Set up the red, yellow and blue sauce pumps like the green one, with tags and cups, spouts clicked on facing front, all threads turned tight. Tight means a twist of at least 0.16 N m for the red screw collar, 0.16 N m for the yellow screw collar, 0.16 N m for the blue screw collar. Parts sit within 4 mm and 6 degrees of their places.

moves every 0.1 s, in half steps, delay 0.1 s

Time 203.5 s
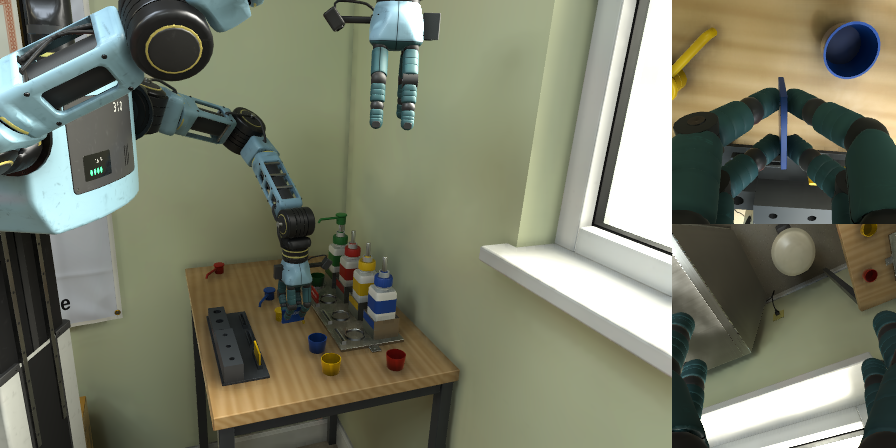C518 R518515417500600500508500600112t519434631i519566631m481566631r481434631e449492404 L483641514499600500524500403000t518506630i519492631m481492631r481506631e444543562

L576506506500632500500
L574508505500632500500
L574510505500632500500e539506452
Re502504501 L572510504500630500500e535508451
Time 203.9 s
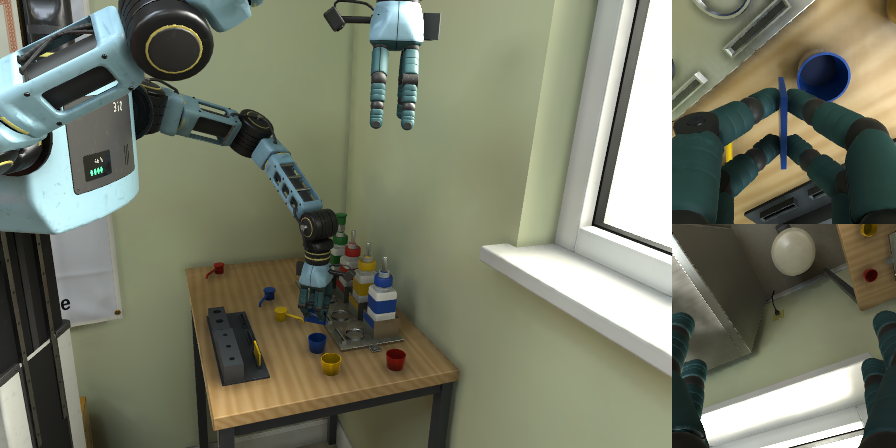C518 R518515417500600500508500600112t519434631i519566631m481566631r481434631e449492404 L496642515499600501451500413000t518506630i519492631m481492631r481506631e449544556

L565510505501616498500e531510453
L553508503501596498500
L533506502499562497500
hold
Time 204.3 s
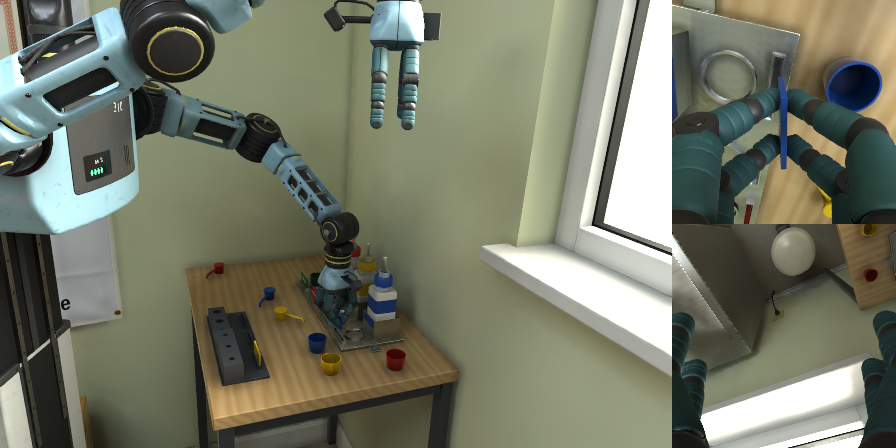C518 R518515417500600500508500600112t519434631i519566631m481566631r481434631e449493404 L506644516499600501409500458000t518506630i519492631m481492631r481506631e454545549

hold
hold
hold
hold
